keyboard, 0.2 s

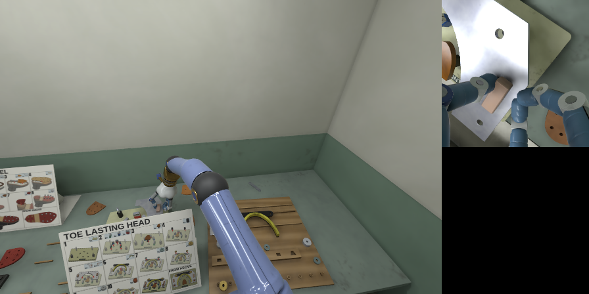R -278 708 546, -34 93 -12, 91 36 19, 17, tips 0 -29 146, 4 8 140, -5 9 141. Base. Camera 807, 0 56 83, 100 0 0

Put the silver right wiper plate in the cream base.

> d1 f4 x1
